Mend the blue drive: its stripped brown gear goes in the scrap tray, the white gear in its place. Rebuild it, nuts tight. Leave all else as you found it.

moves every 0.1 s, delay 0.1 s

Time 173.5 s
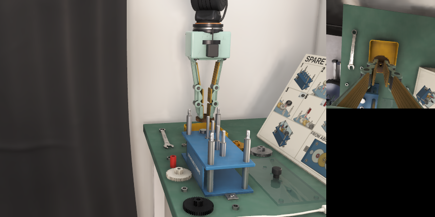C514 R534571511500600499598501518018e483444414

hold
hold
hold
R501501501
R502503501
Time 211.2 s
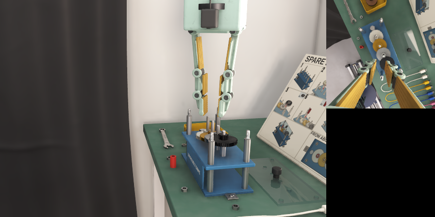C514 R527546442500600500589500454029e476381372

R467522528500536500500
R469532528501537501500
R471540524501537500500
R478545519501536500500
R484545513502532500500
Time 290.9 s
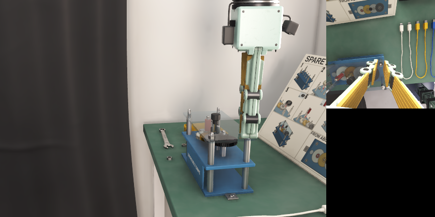C514 R548554426500600500509500400020e492385365

R500500500500458500500
R500500500500458500500
R500500500500457500500
R500500500500458500500
R500500500500458500500
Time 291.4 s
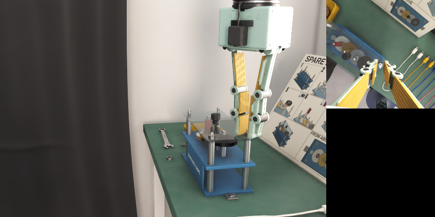C514 R548554426500600500576500435020e492385365

R500500500500458500500
R500500500500458500500
R500500500500458500500
R500500500500457500500
R500500500500458499500
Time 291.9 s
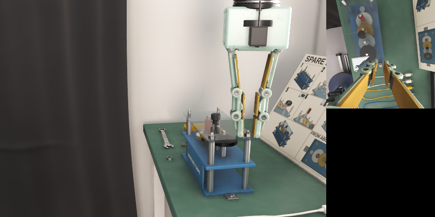C514 R548554426500600500600500505020e492385365

R500500500500462499480
R500500500500476500500
hold
hold
hold
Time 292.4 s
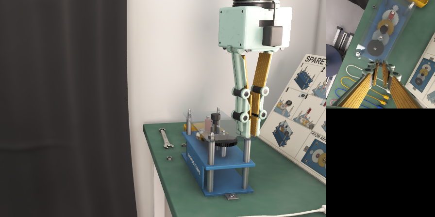C514 R548554426500600500588500548012e492385365

hold
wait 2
R500500500500517500500
R500500500500534500500
R500500500500542500500
R500500500500542500500
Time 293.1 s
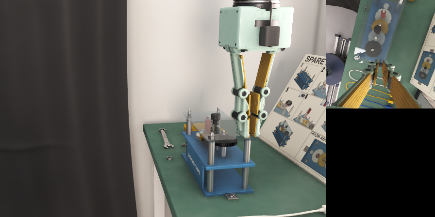C514 R548554426500600500598500518012e492385365

R500500500500542500500
R500500500500543500500
R500500500500543500500
R500500500500543500500
R500500500500542500500
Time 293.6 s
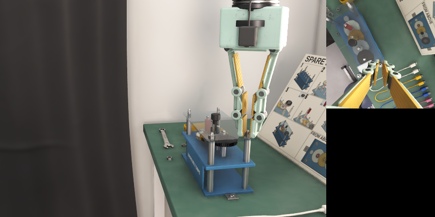C514 R548554426501600500583500445012e491385365

R500500500500542501500
R500500500500542501500
R500500500500542500500
R499500500500542499500
R499500500501542500500
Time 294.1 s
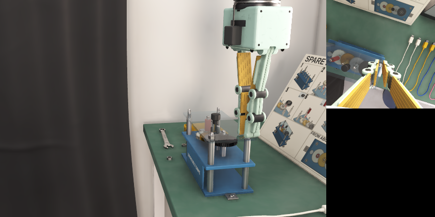C514 R548554426500600500522499402012e491385365

R499500500501542501500
R500500500501543501500
R499500500499543500500
R499500500499542500500
R499500500500542500500
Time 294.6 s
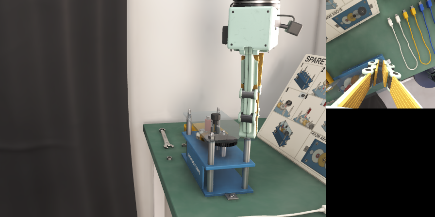C514 R548554426501600499447500415012e491385365

R500500500501542500500
R500500500501542500500
R500500500501542500500
R500500501500541500500
R500500501500528500500
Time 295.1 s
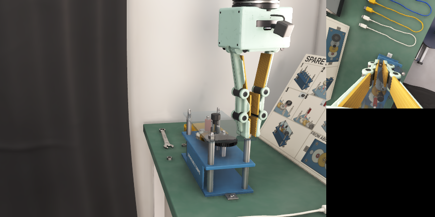C514 R548554426501600500403501474012e492385365

hold
R500500500501502500500
hold
hold
hold
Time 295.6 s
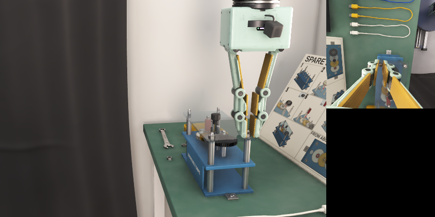C514 R548554426500600501400500491013e492385365

hold
hold
R500501500
hold
hold
R500501500500501500511
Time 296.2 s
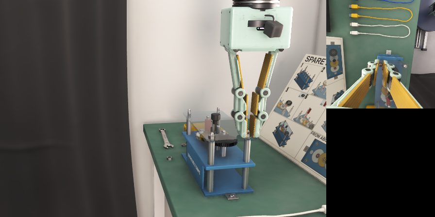C514 R548554426500600500400500491013e492385365

hold
hold
hold
R500497500
R500489500
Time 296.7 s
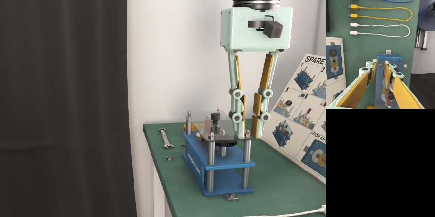C514 R548554426500600500400500491024e492385365

R500478500500498500500
R500467500500495500500
R498467505500489500500
R494476512499481500500
R489490524499474500500
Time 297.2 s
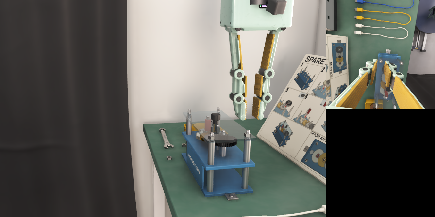C514 R547541427501600501402501480024e486379361

R484497537499470501500
R480499546499469501500
R478501551500470500500
R477502553501470500500
R477501553501470500500
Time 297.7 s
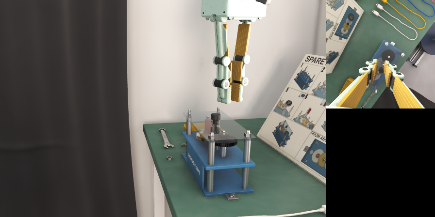C514 R538539448500600499425500433024e481385374

R477501553501470500500
R477501553501470500500
R477504552502470500500
R477513553502470501500
R478524551502470501500
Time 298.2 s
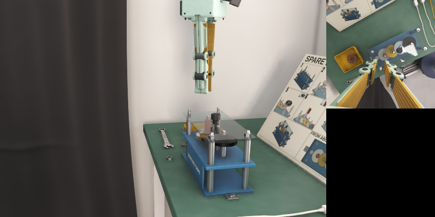C514 R526540475500600499471499404024e474397390

R480537547502470500500
R484546537502473500500
R490550524502480500500
R495550513503488500500
R498549504
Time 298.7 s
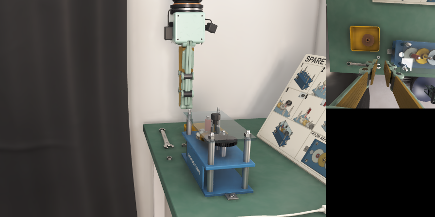C514 R517560494500600497516498401024e473417405

R500543500
R501533499
R501519499
R501508499
R501502500
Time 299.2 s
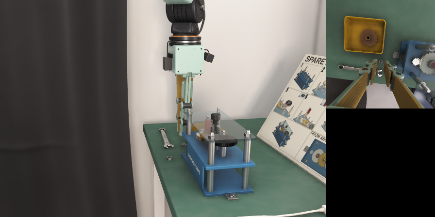C514 R517577494500600500518500402024e475424409

hold
R500500500500500500500
hold
hold
R500510499
R500518499
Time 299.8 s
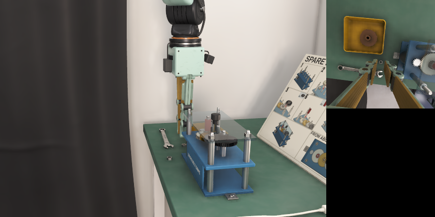C514 R517578494500600500518500402024e475424409

R500522499
R500516500
R500511500
R500507501
R500502500
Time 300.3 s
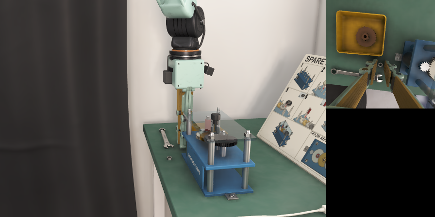C514 R517586494500600500518500402024e476429411

hold
R500500500500500500476
hold
hold
hold
hold
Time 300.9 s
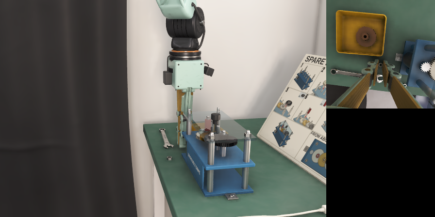C514 R517586494500600500518500402012e476429411

hold
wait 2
R500492500500493500500
R500483500500485500500
R500469499500473500500
R500461499499464500500
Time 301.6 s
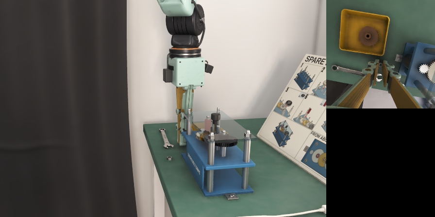C514 R517582494500600500532500405012e475424409

R501454500499459500500
R502453499499459500500
R505454497499458501500
R507454494499458501500
R510458492499459501500
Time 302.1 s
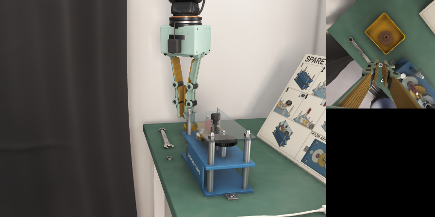C514 R518558493501600501588500452012e473411401

R512463489499460500500
R515473486499460500500
R518484484499460500500
R521495482499461500500
R522500481499460500500
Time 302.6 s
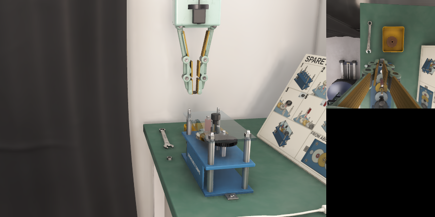C514 R526544487500600501597500522012e476403394

R521500482499460500500
R519499484499460500500
R516500485500461499500
R514503487500460499500
R512506489500459499500
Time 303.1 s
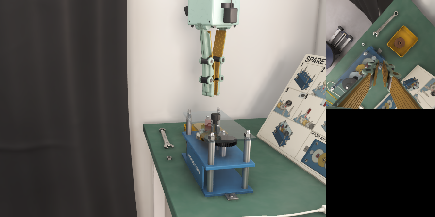C514 R536544478500600500559500581012e482402390

R508512493499463500500
R505516496499469500500
R503513499500481499500
hold
hold
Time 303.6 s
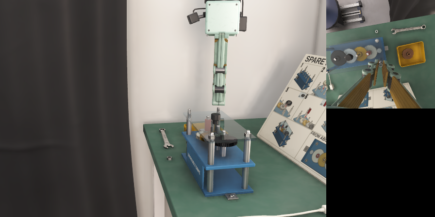C514 R539550475500600499510501599012e484405391

hold
hold
R499501499
R500503499500499500500
R500505500
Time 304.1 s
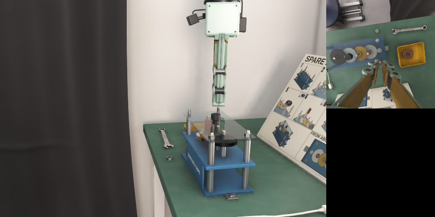C514 R539550475501600500510500600012e484404390

R500506500
R500506500
R500506500
R500505500
R500504500
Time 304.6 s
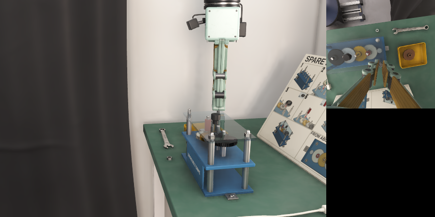C514 R539553475500600500509500600012e484406391

hold
hold
R500501500500517500500
R500501500500535500500
R500501500500543501500
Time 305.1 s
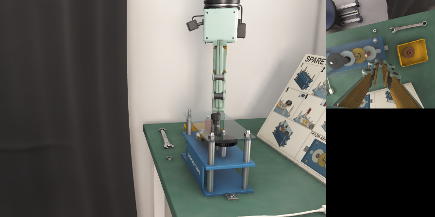C514 R539553475501600500532500595012e485406391

R500501500500543500500
R500501500500544500500
R500501500500544500500
R500501500500543500500
R500501500500543500500
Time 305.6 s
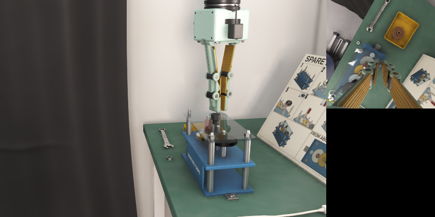C514 R539553475500600500590500544012e485406391

R500501500500543500500
R500501500501543500500
R500501500501543500500
R500501500500544500500
R500501500500543501500
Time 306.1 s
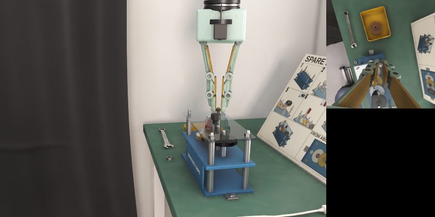C514 R539553475500600500595500468012e485406391

R500501500500543500500
R500501500500543500500
R500501500500543500500
R500501500500543501500
R500501500500543500500
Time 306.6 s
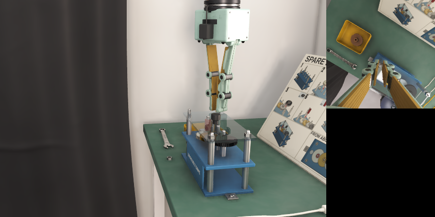C514 R539553475500600500545500411012e485406391

R500501500500543500500
R500501500500543500500
R500501500500543500500
R500501500500543500500
R500501500500543500500
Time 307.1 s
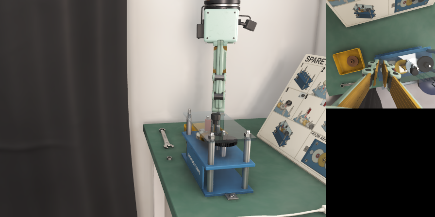C514 R539554475500600500469500405012e485406391

R500501500500543500500
R500501500500543500500
R500501500501543500500
R500501500501543500500
R500501500500543500500
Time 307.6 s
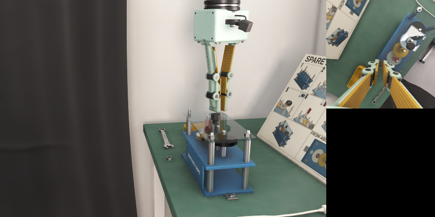C514 R539554475500600501411500454012e485406391

R500501500499543500500
R500501500500543500500
R500501500501543500500
R500501500500540500510
R500501500499525500508
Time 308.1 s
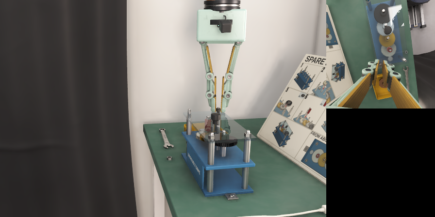C514 R539554475500600500404500529012e485406391

R500501500500510500500
hold
hold
hold
hold
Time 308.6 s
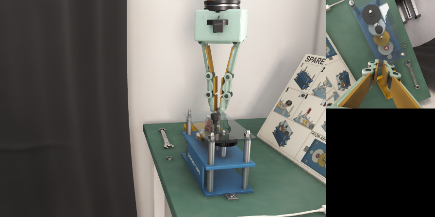C514 R539554475500600500407500538013e485406391

hold
R500499500500497500500
R500499500500482500500
R500500500500466500500
R500500500500458500500
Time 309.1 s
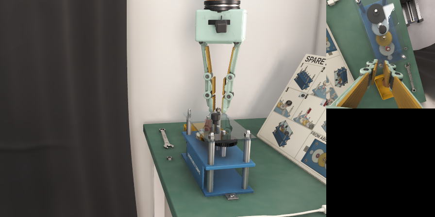C514 R539554475500600500401500514020e485406391

R500500500499457500500
R500500500499457500500
R500501500500457500500
R500500500500457500500
R500499500500457500500
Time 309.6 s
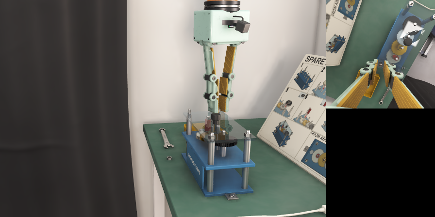C514 R539554475500600500420500440020e485406391

R500500500500457500500
R500500500500457500500
R500500500500457500500
R500500500500457500500
R500500499500457500500
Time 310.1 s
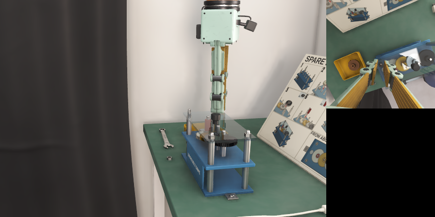C514 R539554475500600500485500401020e485406391

R500500500500458500500
R500500500499457500500
R500500500499457500500
R500500500500457500500
R500500500500458500500
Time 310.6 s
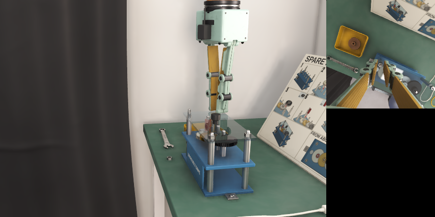C514 R539554475500600500559500419020e485406391

R500500500500457500500
R500500500500457500500
R500500500500457500500
R500500500500458500500
R500500500500457500500
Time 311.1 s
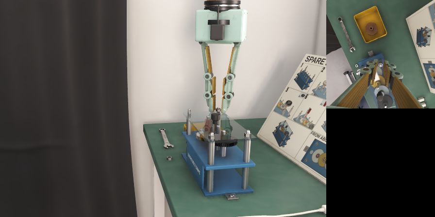C514 R539554475500600500599500483020e485406391

R500500500500457500500
R500500500500457500500
R500500500500457500500
R500500500500457500500
R500500500500457500500
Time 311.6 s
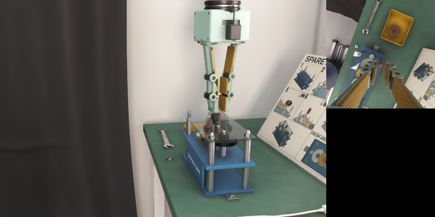C514 R539554475500600500581500558020e485406391

R500500500500458500500
R500500500500457500500
R500500500500457500500
R500500500500457500500
R500500500500457500500
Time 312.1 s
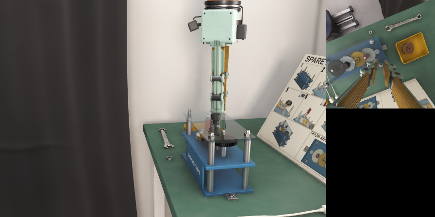C514 R539554475500600500518500598020e485406391

R500500500500465500480
R500500500500481500500
R500500500
hold
hold
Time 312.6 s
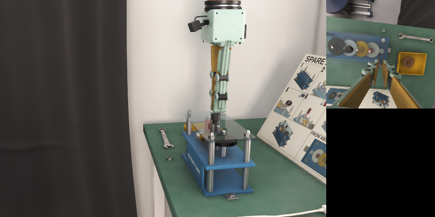C514 R539554475500600500485500599012e485406391

hold
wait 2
R500500500500517500500
R500500500500535500500
R500500500500543500500
R500500500500543500500
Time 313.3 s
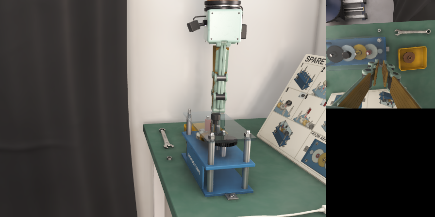C514 R539554475500600500517500599012e485406391

R500500500500543500500
R500500500500543500500
R500500500500543500500
R500500500500543500500
R500500500500543500500
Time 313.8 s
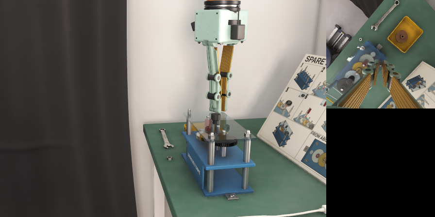C514 R539554475500600500582500558012e485406391

R500500500500542500500
R500500500500543500500
R500500500500543500500
R500500500500543500500
R500500499500542500500
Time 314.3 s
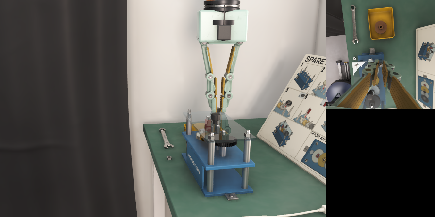C514 R539554475500600500599500484012e485406391

R500500499500542500500
R500500500500543500500
R500500500500543500500
R500500500500543500500
R500500500500543500500
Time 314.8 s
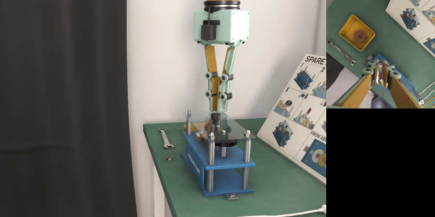C514 R539554475501600500559500419012e485406391

R500500500500543500500
R500500500500542500500
R500500500500542500500
R500500500500543500500
R500500500501543500500
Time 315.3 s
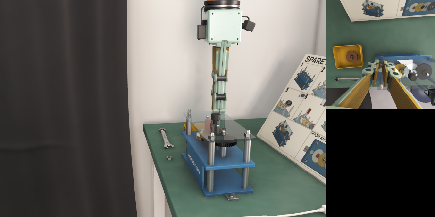C514 R539554475500600499486499401012e485406392

R500500500501543500500
R500500500500543500500
R500500500500543500500
R500500500500543500500
R500500500501543500500
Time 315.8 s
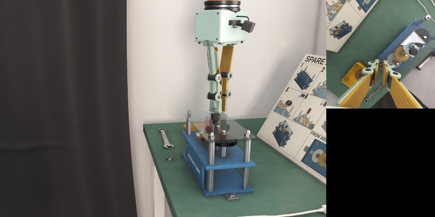C514 R539554475500600500420500440012e485406392

R500500500500543500500
R500500500500543500500
R500500500500543500500
R500500500501542500500
R500500500500535500510
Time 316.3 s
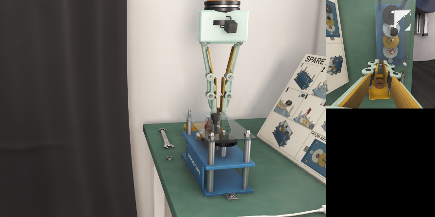C514 R539554475500600500401500513012e485406391

R500500500500519500508
hold
hold
hold
hold
